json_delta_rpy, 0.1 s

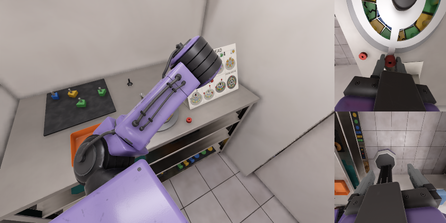R 388 -170 385, 0 0 -100, 0 -100 0, 94. L 497 487 93, 0 0 -100, 42 91 0, 30. Base. Head 52 48. Camera 99 62 628, 41 53 -74, 79 -62 0

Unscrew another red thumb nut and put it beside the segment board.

{"left": {"grip": 0.00}}
